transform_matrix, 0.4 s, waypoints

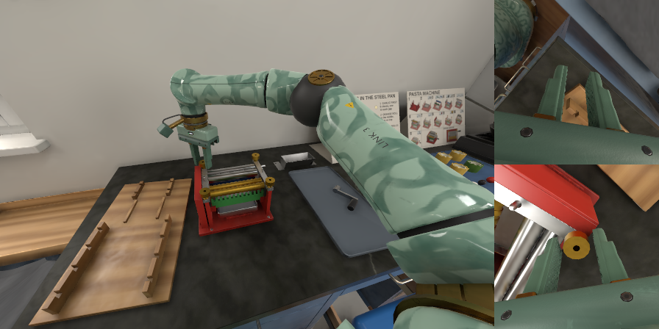R 600 -134 1066, 0 0 -100, 85 52 0, 34. L 388 342 1060, 0 1 -100, 97 26 0, 22. Base. Head -29 34. Camera 159 -43 1351, 72 -41 -57, -49 -87 0
right matrix: -0.521 0.854 -0.004 0.600 0.854 0.521 0.002 -0.134 0.004 -0.002 -1.000 1.066; gripper: 0.034
left matrix: -0.260 0.966 -0.004 0.388 0.966 0.260 0.009 0.342 0.010 -0.002 -1.000 1.060; gripper: 0.022
base: 0.000 0.000 0.000
head: -0.514 0.600

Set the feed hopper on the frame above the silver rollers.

right matrix: -0.524 0.852 -0.004 0.600 0.852 0.524 0.001 -0.134 0.003 -0.003 -1.000 1.070
left matrix: -0.253 0.968 0.003 0.389 0.967 0.253 0.020 0.343 0.019 0.008 -1.000 1.061
base: 0.000 0.000 0.001
head: -0.513 0.600
